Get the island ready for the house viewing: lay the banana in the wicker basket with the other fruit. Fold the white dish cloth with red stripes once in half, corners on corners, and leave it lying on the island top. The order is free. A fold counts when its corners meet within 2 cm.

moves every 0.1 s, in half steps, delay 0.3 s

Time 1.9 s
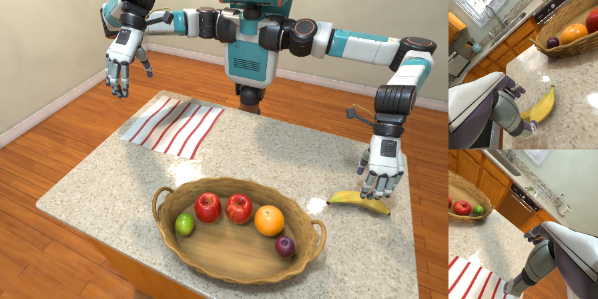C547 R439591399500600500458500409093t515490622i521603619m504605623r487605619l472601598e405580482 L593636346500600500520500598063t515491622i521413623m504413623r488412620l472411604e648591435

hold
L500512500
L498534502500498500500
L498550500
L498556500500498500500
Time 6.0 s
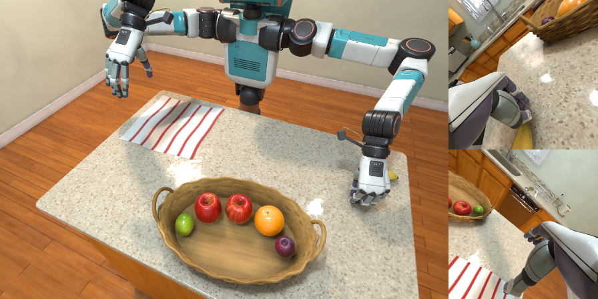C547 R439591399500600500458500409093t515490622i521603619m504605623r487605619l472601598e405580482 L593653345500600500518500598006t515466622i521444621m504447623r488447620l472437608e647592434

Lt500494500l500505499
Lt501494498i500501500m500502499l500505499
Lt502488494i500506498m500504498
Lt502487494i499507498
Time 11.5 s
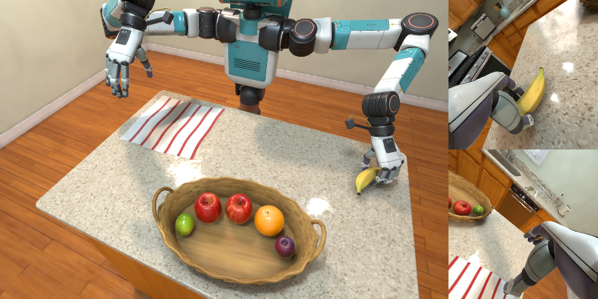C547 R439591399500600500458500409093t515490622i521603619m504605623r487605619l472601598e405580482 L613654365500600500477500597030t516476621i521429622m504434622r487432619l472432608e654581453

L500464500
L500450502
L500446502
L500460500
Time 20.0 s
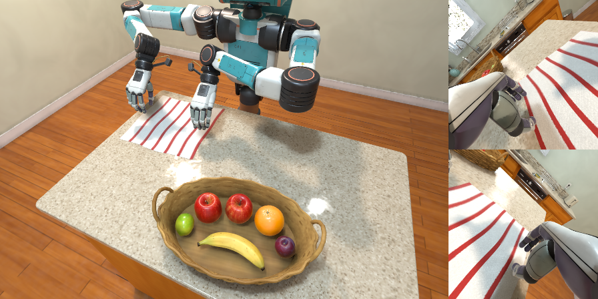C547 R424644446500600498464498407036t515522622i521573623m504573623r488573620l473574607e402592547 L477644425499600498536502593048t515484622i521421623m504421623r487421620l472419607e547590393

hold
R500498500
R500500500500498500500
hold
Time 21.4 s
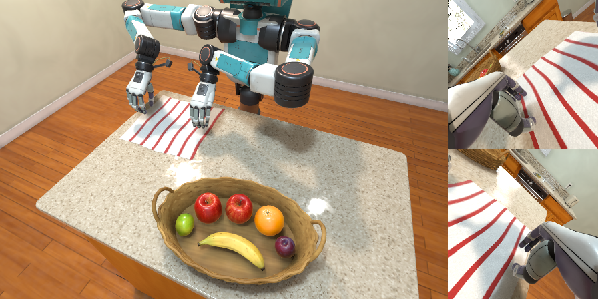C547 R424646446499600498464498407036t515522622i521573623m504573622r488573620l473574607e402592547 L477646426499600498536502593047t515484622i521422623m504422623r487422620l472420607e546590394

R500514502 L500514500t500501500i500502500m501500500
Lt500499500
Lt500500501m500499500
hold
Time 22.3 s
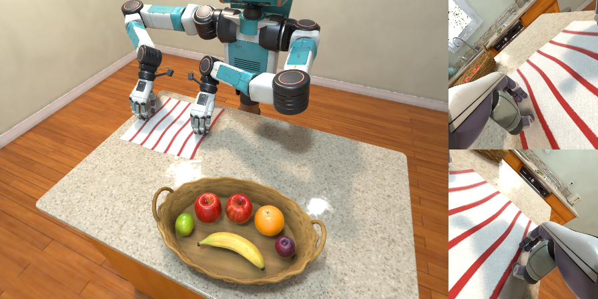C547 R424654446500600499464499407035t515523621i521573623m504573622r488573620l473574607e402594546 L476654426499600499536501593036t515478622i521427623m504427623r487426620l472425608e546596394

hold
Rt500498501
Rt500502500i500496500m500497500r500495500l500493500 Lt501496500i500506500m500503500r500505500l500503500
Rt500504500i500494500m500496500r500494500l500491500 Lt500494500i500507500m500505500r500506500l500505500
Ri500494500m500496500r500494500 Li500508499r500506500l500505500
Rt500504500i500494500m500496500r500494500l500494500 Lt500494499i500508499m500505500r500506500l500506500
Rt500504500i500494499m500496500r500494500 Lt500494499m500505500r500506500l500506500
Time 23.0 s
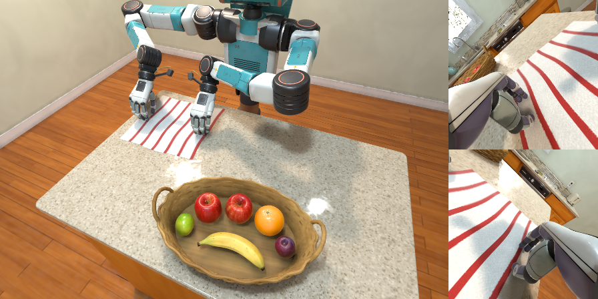C547 R423654446500600499464499407034t515523622i521571623m504571622r488571620l473570607e402594546 L476654426499600499536501593034t515478622i521430623m504428623r487428620l472426608e546596394

Rt500504500i500494499m500496500r500494500 Lm500505500r500506500l500506500
Rt500504500i500495499m500496500r500494500l500498500 Li500502499m500505500r500506500l500505500
Rt500504500i500498500m500496500r500494500l500498500 Lt501497500i500502499m500505500r500506500l500505500
Rt500504500m500496500r500494500l500498500 Lt501496500i500501500m500505500r500506500l500504500
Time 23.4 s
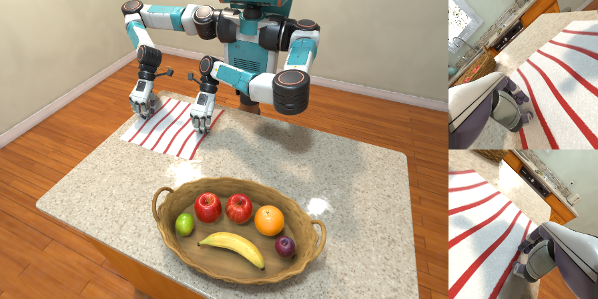C547 R423654446500600499464499407024t515526622i521563623m504566622r488563620l473563607e402594546 L476654426499600499536501593020t514472622i521439622m504435623r487436620l472434608e546596394

Rt500504500i500499500m500496500r500494500l500498500 Li500498501m500505500r500506500l500504500
Rt500504500i500497499m500496500r500494500l500498500 Lt500496500i500499500m500505500r500506500l500504500
Rt500504500i500495499m500496500r500494499l500498500 Lt500496501i500501500m500505500r500506500l500505499
Rt500504500i500497499m500496500r500495499l500498500 Lt500496500m500505500r500506500l500505499
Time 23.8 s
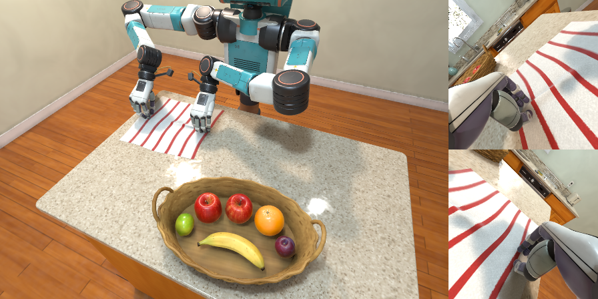C547 R423654446500600499464499407016t515530622i521560622m504561623r488556620l473560607e402594546 L476654426499600499536502593014t515469622i521441622m504441623r487444620l472440608e546596394

Rt500504500i500502500m500496500l500498500 Lt500495500m500505500
Rt500504500i500501500m500496500l500498500 Lt500494500i500501500m500505500l500501500
Rt500504500i500497499m500496500l500497500 Lt500495500i500504499m500505500
Rt500504500i500497499m500496500l500497499 Lt500495500i500505499
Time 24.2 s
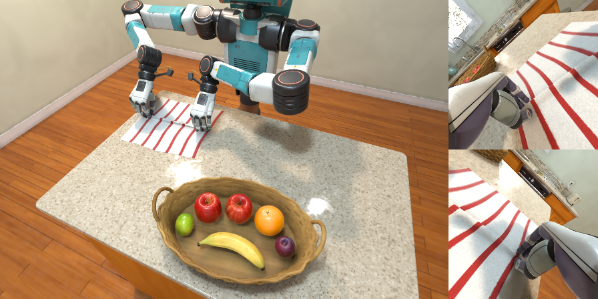C547 R423654446500600498464498407007t515534621i521556621m504556623r488548619l472557607e402594546 L476654426499600499536502593006t515465622i521441622m504448623r487452620l472446607e545596394

Rt500504501i500503501m500496501l500495499 Lt500494500l500503500
R500504500m500496501l500496499 Lt500493500i500504499l500504499
Rt500504500l500501500 Lt500493499i500505498
Rt500506500i500498500l500499500 Lt500495499
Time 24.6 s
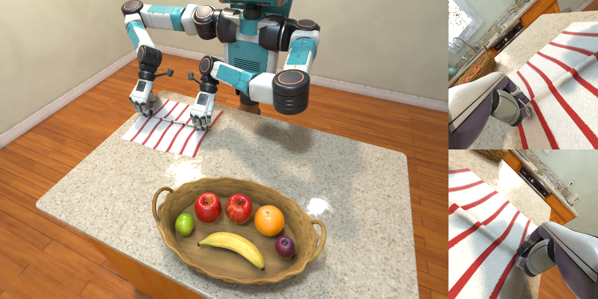C547 R423654446499600498465498407000t515539621i521556621m504551623r488548619l472553607e402594546 L476654426499600499536502593000t515462623i521445621m504451623r487452620l472447607e545596394

Ri500496499m500498499l500498500 Lt500497499i500504499
Rt500501499i500495499l500501500 Li499501500
Ri500496499l500499500 Li499494502
Ri500496499l500499500 Li499497501
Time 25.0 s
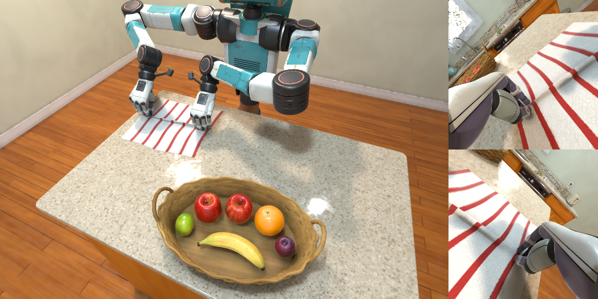C547 R424654446499600498465498407000t515540623i521558622m504549624r488548619l472552607e402594546 L476654426499600499536502593000t515461624i522448620m504450624r487452620l473450606e545596394

Ri500496498 Li500502499
Rt500501500i500495499
Rt500507498i500497499m500497499 Lt500497499i500503499
Rt502519492i499492497m501494497 Li500494501e496494502
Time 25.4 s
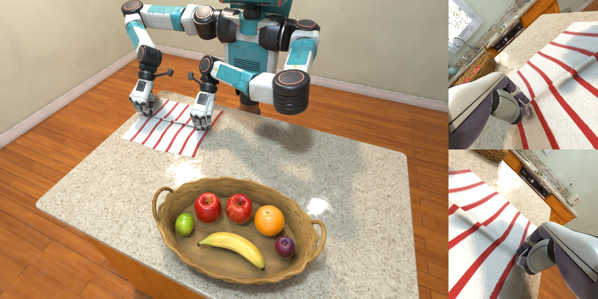C547 R424654446499600498465498406000t515539622i521553621m504549624r488548619l472551606e402594546 L476654426499600499536502593000t515461623i521444621m504451624r487452620l473450606e546596394

Rt504530484i498486494m501490495 Li500494502
Rt505532482i498484493m501489494
Rt504532482i497485493
Li500501500
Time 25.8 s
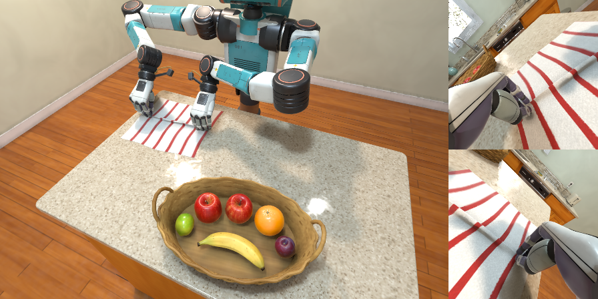C547 R423654446499600498464498407000t516541622i522550620m505549624r488548619l472550606e402594546 L476654426499600499536502593000t515462623i521442622m504451624r487452620l473450606e545595394

L502506498i500504499
Ri497485493 Li500505499
hold
L500506498i500503499
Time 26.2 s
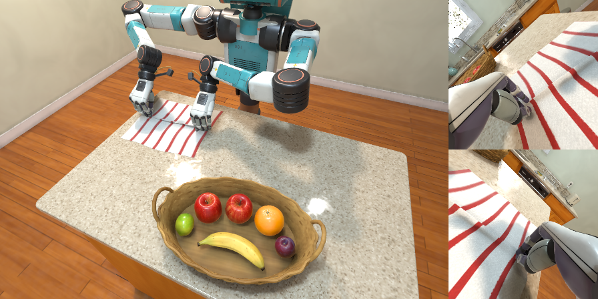C547 R423654446499600498464498407000t516543621i522549619m505549624r488548619l472550606e402594546 L476654426499600499536502593000t515461623i521441622m504451624r487452620l473450606e545595394

Li500504499
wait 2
Li500504499
Lt500496499i500501500
Lt501484494i499507498m501505498
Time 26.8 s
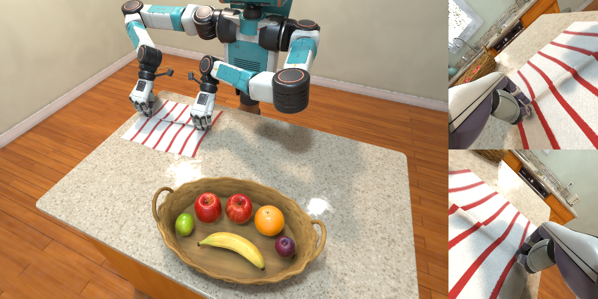C547 R423654446499600498464498407000t516543621i522549619m505549624r488548619l472550606e402594546 L476654426499600499536502593000t515461623i521446621m504451624r487452620l473450606e545595394

Lt503473487i498513495m501509496
Lt505465480i498517492m501512494
hold
hold
Lt504467481
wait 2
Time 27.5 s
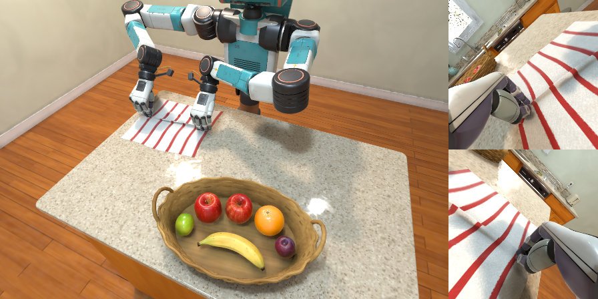C547 R423654446499600498464498407000t516543621i522549619m505549624r488548619l472550606e402594546 L476654426499600498536502593000t516459622i522448620m506452624r487452620l473450606e545595394

R498492498 L498492496
R497478494 L497476494
R497468492 L497468492
R499468494 L501470494
R500480496 L500480496
hold
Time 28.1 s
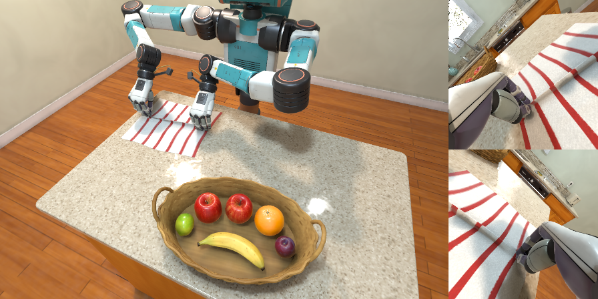C547 R423652445500600498464498407000t516543621i522549619m505549624r488548619l472550606e402594546 L476652425499600498536502593000t516459622i522447620m506451624r487452620l473450606e546593394

hold
hold
hold
hold
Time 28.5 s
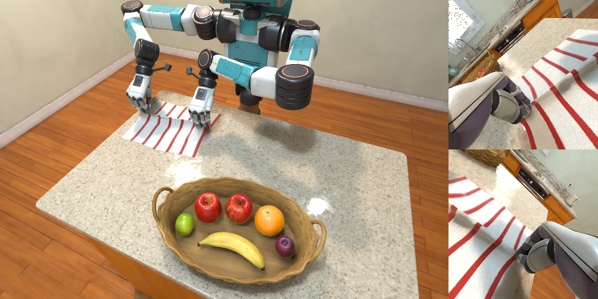C547 R423648444500600498464498407000t515543621i522549619m505549624r488548619l472550606e402593545 L476648424499600498536502593000t516459622i522447620m506451624r487452620l473450606e547591393

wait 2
R496478496 L499478494e504468500
R495454489 L497454488e506438503
R493440485 L495440485e510438503
R494438483 L494438483
R494438481 L494436481
R494442483 L496442481
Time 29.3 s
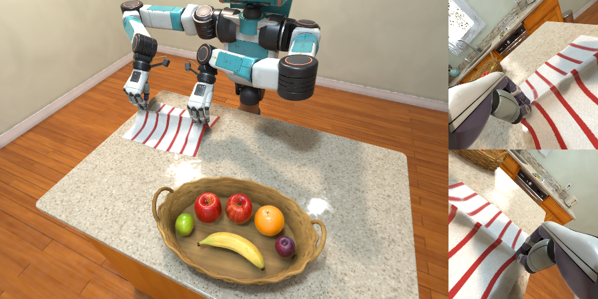C547 R422641443500600498464498407000t516543621i522549619m505549624r488548619l472550606e401593545 L475641422499600498536502593000t516459622i522447620m506451624r487452620l473450606e547584394

R494440483 L494442483
R494442483 L494442483
R495446485 L495446485
R497452490 L497452490
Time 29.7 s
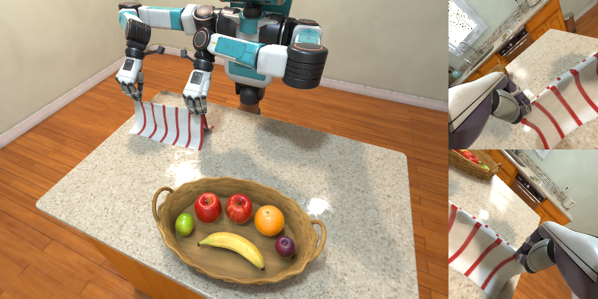C547 R421628439500600498464498407000t516543621i522549619m505549624r488548619l472550606e400592540 L474628418499600499536502593000t516459622i522447620m506451624r487452620l473450606e550576394

R497458494 L499458494
R496462496 L499462494e505476507
R498478498e497498490 L498478498
R500492498e498494496 L500492500
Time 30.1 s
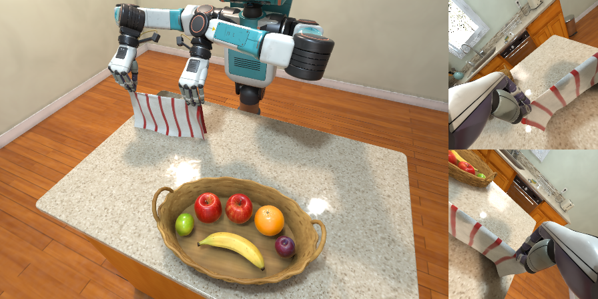C547 R420616436500600498464498407000t515543621i522549619m505549624r488548619l472550606e399591534 L473616415499600498536502593000t516459622i522447620m506451624r487452620l473450606e552571395

hold
hold
hold
hold
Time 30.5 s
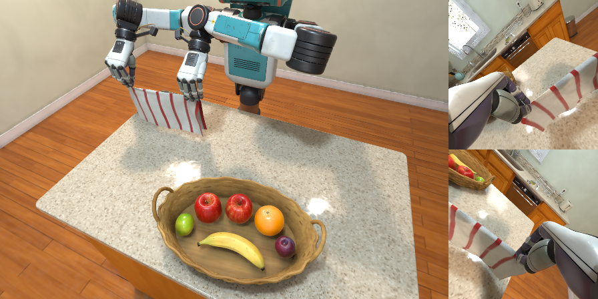C547 R419612435500600499464498407000t516543621i522549619m505549624r488548619l472550606e398590532 L472612415499600498536502593000t516459622i522447620m506451624r487452620l473450606e552567396

hold
hold
hold
hold
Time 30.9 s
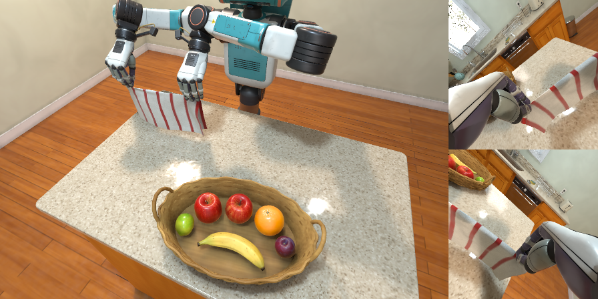C547 R419612435500600499464498407000t515543621i522549619m505549624r488548619l472550606e398590532 L472612415499600498536502593000t516459622i522447620m506451624r487452620l473450606e553567396

hold
hold
hold
hold
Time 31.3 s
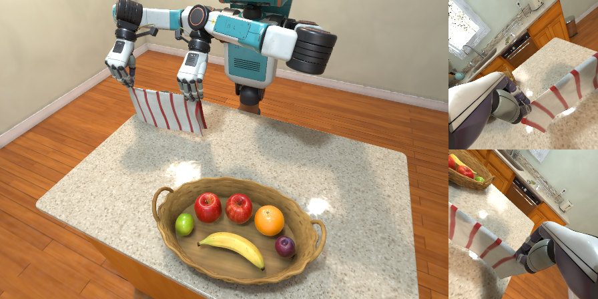C547 R419612435500600499464498407000t516543621i522549619m505549624r488548619l472550606e398590532 L472612415499600498536502593000t516459622i522447620m506451624r487452620l473450606e553567396

hold
hold
hold
hold
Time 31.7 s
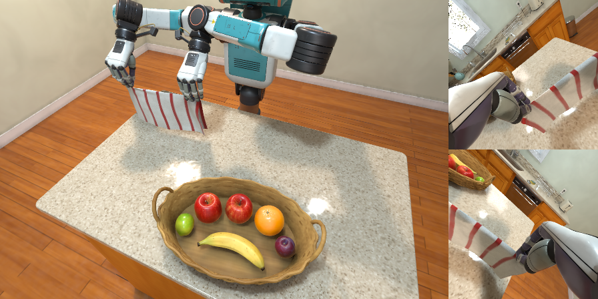C547 R419612435500600499464498407000t516543621i522549619m505549624r488548619l472550606e398590532 L472612415499600498536502593000t516459622i522447620m506451624r487452620l473450606e553567396

hold
hold
hold
hold
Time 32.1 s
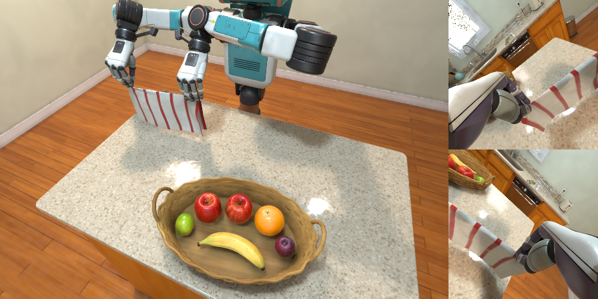C547 R419612435500600499464498407000t516543621i522549619m505549624r488548619l472550606e398590532 L472612415499600498536502593000t516459622i522447620m506451624r487452620l473450606e553567396

hold
hold
hold
hold
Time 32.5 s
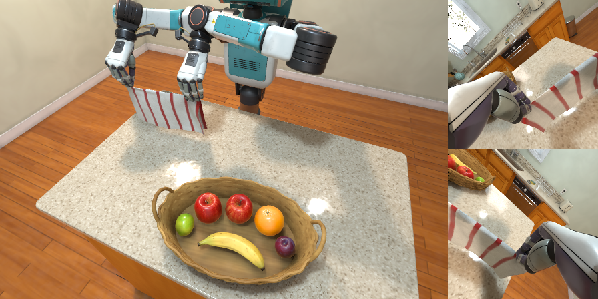C547 R419612435500600499464498407000t516543621i522549619m505549624r488548619l472550606e398590532 L472612415499600498536502593000t516459622i522447620m506451624r487452620l473450606e553567396

hold
hold
hold
hold
hold
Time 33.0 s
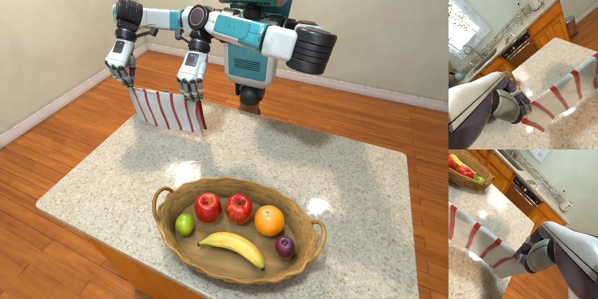C547 R419612435500600499464498407000t516543621i522549619m505549624r488548619l472550606e398590532 L472612415499600498536502593000t516459622i522447620m506451624r487452620l473450606e553567396

R497504490 L497504490
R492510479 L492510477
R487520469 L489520467
R486528464 L487526465
R487534469 L487534469
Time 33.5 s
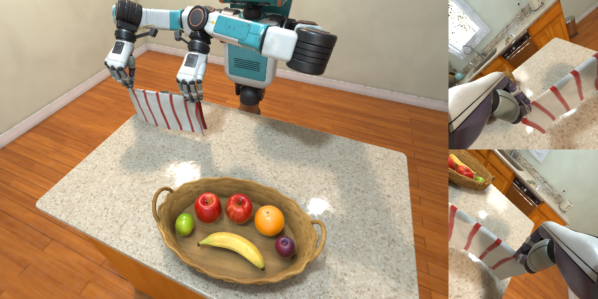C547 R419613434500600498464498407000t515543621i522549619m505549624r488548619l472550606e398591531 L472613413499600498536502593000t516459622i522447620m506451624r487452620l473450606e553568395

R491540473 L491542473
R489546471 L489546471
R487548465 L487546465
R483552452 L483552452e499524494
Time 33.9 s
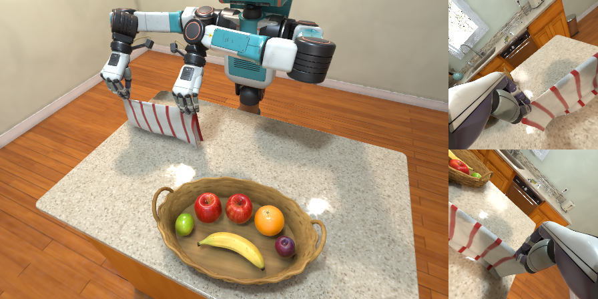C547 R415621425500600499464499407000t516543621i522549619m505549624r488548619l472550606e397593525 L468621405500600499536501593000t516459622i522447620m506451624r487452620l473450606e553574394

R480556444 L480556444
R478556443 L480556444
R480556444e502518456 L482556444
R481556446 L479556446
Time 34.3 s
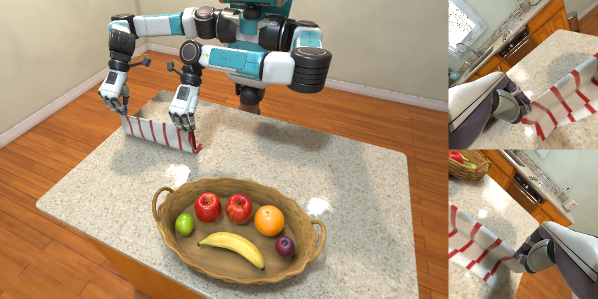C547 R412632417500600499464499407000t515543621i522549619m505549624r488548619l472550606e397597520 L465631396500600499536501593000t516459622i522447620m506451624r487452620l473450606e553579393

R479550450 L481552450
R480546458 L482546458
R486538464 L486538462
R491528473 L489528471
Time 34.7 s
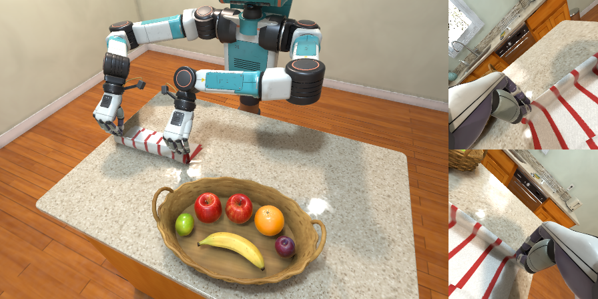C547 R407646403500600499465499407000t515543621i522549619m505549624r488548619l472550606e398603508 L460645383500600499536501593000t516459622i522447620m506451624r487452620l473450606e551588392

R492518479 L492518481
R495508491 L497508492
R500502498 L500502498
hold
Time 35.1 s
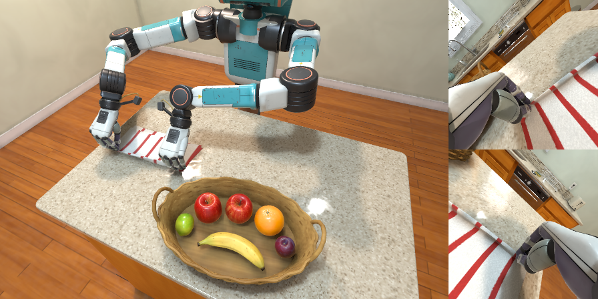C547 R405652397500600499465499407000t515543621i522549619m505549624r488548619l472550606e399606503 L458652376500600499536501593000t516459622i522447620m506451624r487452620l473450606e549592393

hold
hold
hold
R500496502
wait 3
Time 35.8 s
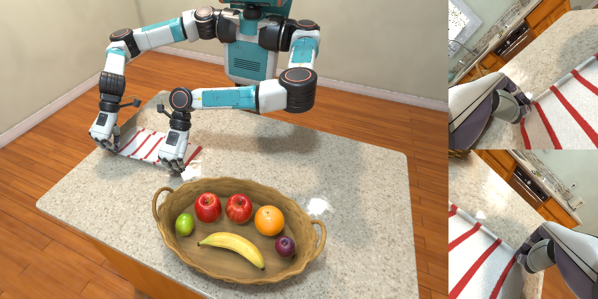C547 R404653396500600499464498407000t515543621i522549619m505549624r488548619l472550606e399606502 L457653375499600498536502593000t516459622i522447620m506451624r487452620l473450606e549593393

R503490508 L503490508e500488500
R508482519500502500500 L506482517
R513472531 L511472527
R514464540 L514464538500502500500
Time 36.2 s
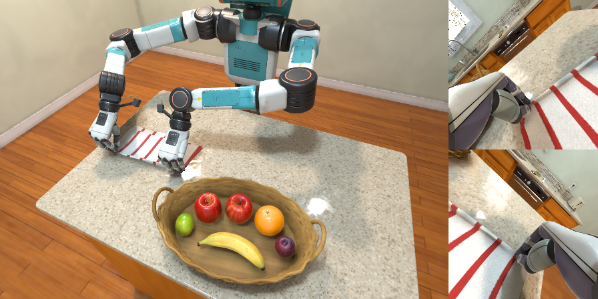C547 R404652396500600499464499407000t515543621i522549619m505549624r488548619l472550606e399606502 L457653376499600498536502593000t516459622i522447620m506451624r487452620l473450606e549593393

R519454548500502500500 L517454546
R520448556 L521446550500502500500
R522442559500502500500 L523442555e510458501
R524440561 L520442556502502498500
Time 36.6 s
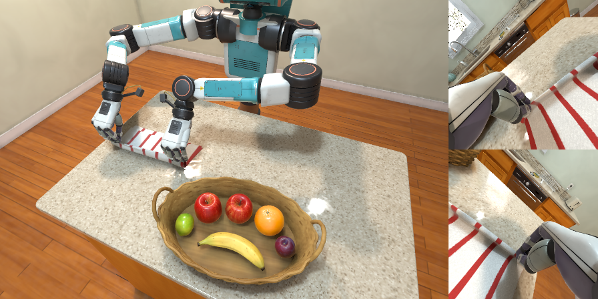C547 R408644405499600498463498407000t515543621i522549619m505549624r488548619l472550606e398603509 L460645384499600498537502593000t516459622i522447620m506451624r487452620l473450606e552588392

R522442561502502500500 L521442554502504498500
R522444559502504498500 L521444552
R521450550 L519450546500502500500
R518456544500502500500 L516456540500504500500
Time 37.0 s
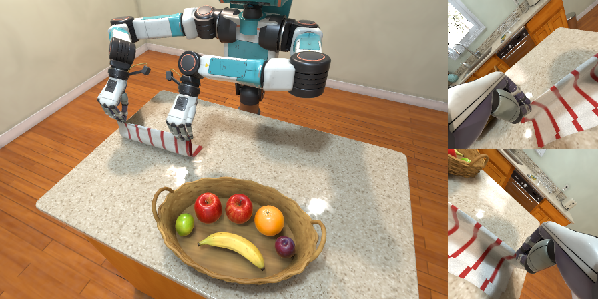C547 R412632418499600498461498408000t515543621i522549619m505549624r488548619l472550606e397597520 L465632396499600499539502592000t516459622i522447620m506451624r487452620l473450606e554580392

R511464531 L509466527
R506472521 L504474517
R503478514 L503480512
R503486510 L503484510
